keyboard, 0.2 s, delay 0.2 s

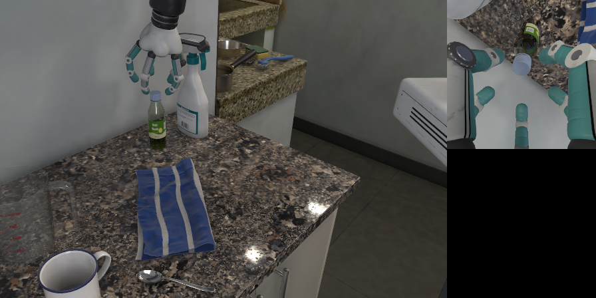R -153 390 970, -20 97 14, -78 -7 -62, 75, tips 0 -45 147, 43 -14 147, 27 37 147, -27 37 146, -44 -14 146. Camera 583, 2 51 86, 100 -4 0

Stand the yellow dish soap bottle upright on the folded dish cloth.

> f27 x1
